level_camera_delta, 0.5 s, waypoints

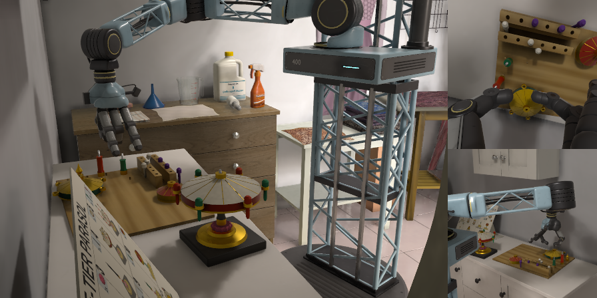R -331 354 1209, 0 100 -1, 56 0 -83, 32, tips 0 -29 158, 30 124 157, 0 26 160, -30 118 163. Base. Camera 1283, -1 30 95, 100 2 0

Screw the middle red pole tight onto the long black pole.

R447526545501493501499t500500500i500501500m500500500r500507494
